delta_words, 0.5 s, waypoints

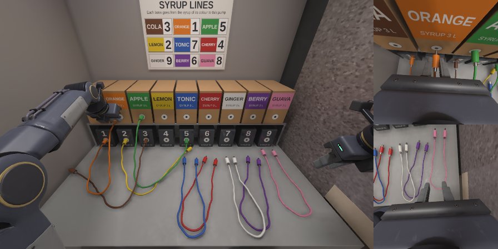R 387 296 279, 0 91 42, 100 0 0, 30. L -324 316 567, 0 76 65, 100 0 0, 17. Base. Head 0 31. Camera 514, 0 52 86, 100 0 0

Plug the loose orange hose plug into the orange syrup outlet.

R right 0 L away 13 close 17 B500500500 E500501
